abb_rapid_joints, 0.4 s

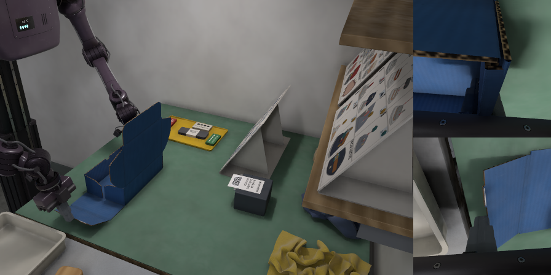R joints -12 18 2 91 -43 -56 48, 411 -269 51, 24 10 -97, 4 99 11, 0. L joints -1 24 -39 85 -1 -49 44, 447 145 24, 44 -1 -90, 3 100 0, 9. Torso joints 932. Base. Camera 1091 -860 823, -32 80 -50, 92 39 4
T_ROB_R: MoveAbsJ [-11.9,17.9,2.4,90.8,-43.2,-55.8,47.7], vmax, fine, tool0;
T_ROB_R: g_MoveTo 0.0;
T_ROB_L: MoveAbsJ [-0.8,24.2,-39.3,85.3,-0.8,-49.1,44.1], vmax, fine, tool0;
T_ROB_L: g_MoveTo 9.0;
Set_torso [932.1];
Set_base [0.0,0.0,0.0];

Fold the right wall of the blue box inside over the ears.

T_ROB_R: MoveAbsJ [-9.3,10.4,12.9,88.7,-63.1,-49.7,55.1], vmax, fine, tool0;
T_ROB_L: MoveAbsJ [-0.7,24.4,-40.4,84.2,0.6,-47.2,43.7], vmax, fine, tool0;
T_ROB_L: g_MoveTo 0.0;
Set_base [0.0,0.1,0.0];
